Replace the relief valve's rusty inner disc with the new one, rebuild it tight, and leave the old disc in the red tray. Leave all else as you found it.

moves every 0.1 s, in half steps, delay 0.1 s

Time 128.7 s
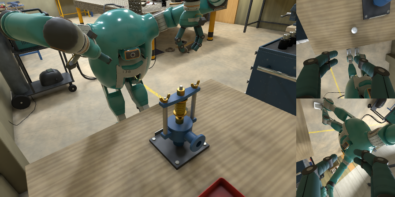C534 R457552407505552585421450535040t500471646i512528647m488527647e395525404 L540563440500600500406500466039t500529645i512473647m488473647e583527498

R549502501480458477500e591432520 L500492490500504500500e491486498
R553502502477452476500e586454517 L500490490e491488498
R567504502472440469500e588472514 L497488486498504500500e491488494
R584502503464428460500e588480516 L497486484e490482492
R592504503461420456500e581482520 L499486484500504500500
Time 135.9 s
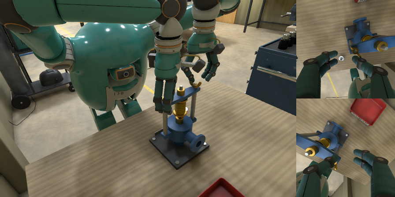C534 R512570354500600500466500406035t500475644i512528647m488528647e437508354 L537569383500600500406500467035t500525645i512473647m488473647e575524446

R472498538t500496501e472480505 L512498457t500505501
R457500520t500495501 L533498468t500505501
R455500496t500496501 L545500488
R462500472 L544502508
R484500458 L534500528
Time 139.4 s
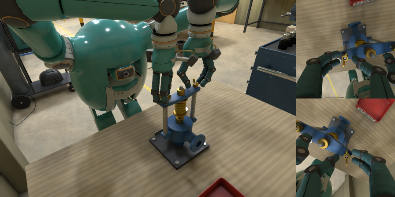C534 R510571362500600500466500406028t500477645i512522646m488522646e436506355 L534570379500600500406500467025t500521645i512480646m488480646e572523442

Rt500505499i500496499m500496499 Lt500494499i500505499m500505499
Rt500502501i500497500m500497500 Lt500500502i500502501m500502501
R500500498t500503501i500496501m500496501 Lt500498501i500502501m500502501
Rt500503501i500497501m500497501 L502500498t500498501i500503501m500503501
R500500498t500504500i500496500m500496500 Lt500496500i500504500m500504500
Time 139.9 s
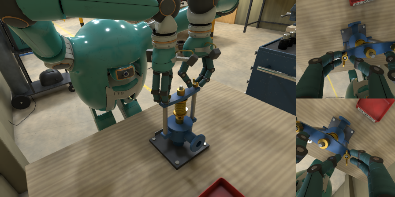C534 R510571362500600500466500406018t500482646i512517647m488517647e436506355 L534570378500600500406500467016t500517645i512484646m488484646e572524442

Rt500505500i500494500m500494500 Lt500496500i500505500m500505500
Rt500505500 Lt500496500i500505500m500505500
Rt500505500i500495500m500495500 Lt500501500i500504500m500504500
Rt500499500i500499500m500494500 Lt500501500i500502500m500499500
Rt500503499i500498499m500498499 Lt500496499i500502499m500502499
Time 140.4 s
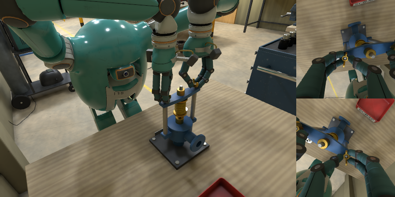C534 R510570362500600500466500406009t500486646i512513647m488511647e436506355 L534570378500600500406500467010t500516646i512489647m488488647e572524442

Rt500507497i500495498m500497498 Lt500492498i500502499m500503499
Lm500504499
Rt500506498i500496499m500498499 Li500503499m500505498
Rt500505498 Lt500495498
hold
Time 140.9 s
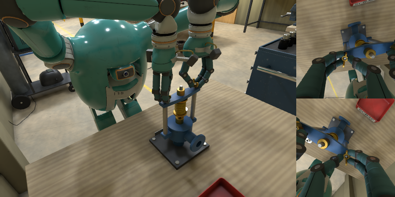C534 R510571362500600500466500406008t500487646i512512647m488511646e436506355 L534570378500600500406500467008t500513646i512489647m488488647e572524442

hold
R500476498 L500476502
R493456497 L505456507
R461462487e459498489 L526462530
R429484476 L547484558
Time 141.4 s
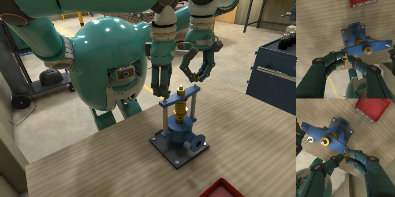C534 R509565361500600500466500406008t500487645i512512647m488511647e435504355 L535564380500600500406500467008t500513645i512489647m488488646e572522442

R406508466 L563506576
R400526465i500495498 L568526581
R418562472m500497499 L555560569
R444592482e449532479 L537592548e530534562
R472610491t500505498e482532481 L520612523e521536535
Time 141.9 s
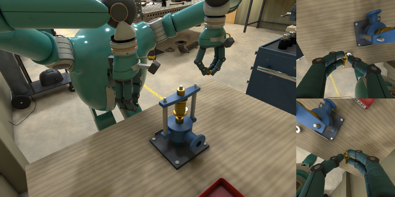C534 R485576353500600500466500406007t500487645i512512647m488511647e410511348 L551575399500600500406500467008t500513645i512489647m488488646e584528466

R491616496t500506498i500495498e504536479 L507616507
R498620498i500494498e518540476 L500618502
R500618502m500496499e524540477 L498618500
R500616502e529544479 L498616500
R500614502e531546480 L498614502
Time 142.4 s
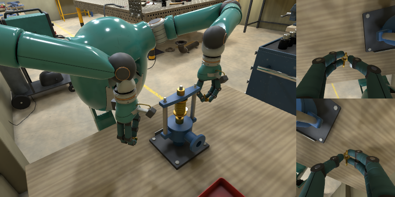C534 R484608352500600500466500406007t500487646i512512647m488511647e415522342 L552607400500600500406501467008t500513645i512489647m488488646e587539465

R500594500e526538485 L498594502498500500500
R500572500 L500572500
R500556500 L500556500
R500544500t500504498i500496498m500498499 L500546500t500496499m500503499
R500524500t500501500i500498500m500499500 L500526500t500499500i500501500m500501500
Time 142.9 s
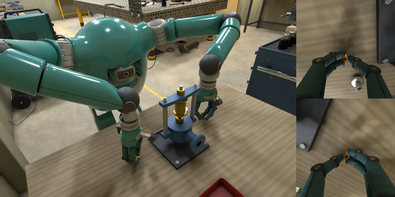C534 R484627353500600500466500406007t500487646i512512647m488511647e420530339 L552626400500600500406500467008t500513645i512489647m488488646e588547463

Rt500499500i500501500m500501500 L500506500t500501500i500499500m500499500
Rt500498500i500503500m500502500 Lt500502500i500498500m500498500
Rt500497500i500504500m500504500 Lt500504500i500496500m500497500
Rt500496500i500505500m500505500 Lt500505500i500495500m500496500
Rt500492500i500508500m500509500 Lt500507500i500493500m500494500
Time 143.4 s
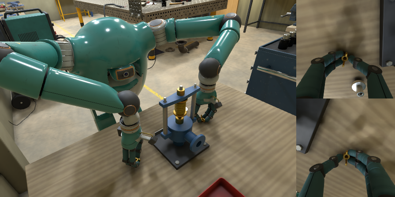C534 R484628353500600500466500406012t500485646i512514647m488513647e421531338 L552628400500600500406500467013t500516645i512486647m488485647e588549463

Rt500492500i500508500m500509500
Rt500493500m500508500 Lt500502500i500497500
R500490500t500498500i500504500m500504500 L500490500m500499500
R500462500t500502500i500501500m500501500 L500470500
R500430500 L500446500496504503500
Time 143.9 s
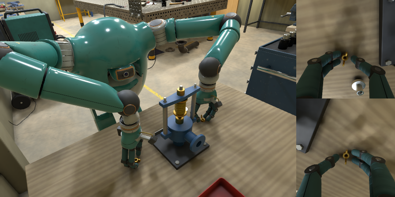C534 R484625352500600500466500406029t500477646i512523647m488523647e420530339 L552625400500600500406500467024t500521646i512480647m488480647e588548463

R500402500500496500500t500501500e468452516 L502426498490512510500
R500386500500490500500t500499500e467448520 L506416497479522518500
R500380500500488500500t500498500e469450522 L508418497464534527500
R500380500500488500500e473458521 L508426497454544535500
R502378500500488500500e478460522 L509428494450548540500
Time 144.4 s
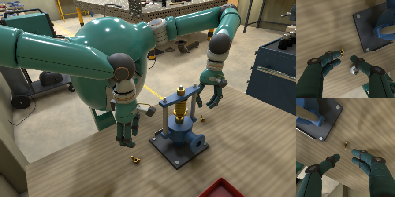C534 R483598352501600500472500404029t500477646i512523647m488523647e413519343 L553606399483597481403480488024t500521646i512480647m488480647e589542477

R504380499500488502500e488462523 L513428494448548540500
R508380501500488502500e496462523 L513428492448548538500
R522388508500486500500e516464521 L510428490443546533500
R549404522500486500500e549466522 L506428491436536528500
R575428533500486502500e580470524 L506430491429526523500
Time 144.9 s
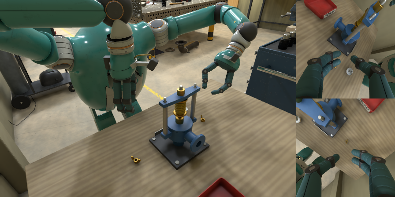C534 R489564355501600500485500401029t500476646i512523647m488523647e413507350 L554583396438563453423460549024t500521646i512480647m488480647e588543498

R597462543500486502500e600480524 L502436489425520522500
R595488544500488500500e598490523 L496448487433518520500
R569500530500492500500e568496518 L494468487452512513500
R544504518500494498500 L488484488469510510500
R533502514500496498500 L486490488477508506500e506526491
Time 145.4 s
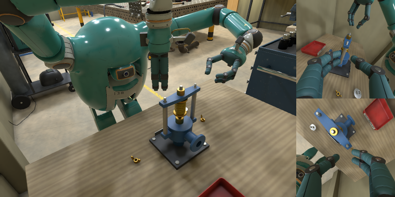C534 R508559364499600500494500400029t500476646i512523647m488523647e433504355 L554571393424526440435481574024t500521646i512480647m488480647e588546502

R533502514e518502507 L485492486479508506500e508554490
R533504516500496500500e533502512 L488492488479506506500e509574492
R537504516 L490492490477506508500e504582491
R542504519500496500500 L485494484473508509500e501596484
R546500520500494498500 L482492481471508507500e497602470
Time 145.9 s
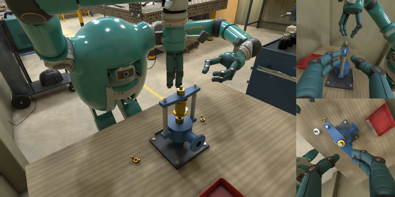C534 R517560368500600500497500400029t500476646i512523647m488523647e442505358 L551568390419509442441493581024t500521646i512480647m488480647e589561499

R531504513 L488498488481504506500e494570481
R511500504 L495498497
hold
R498500500
R500504500
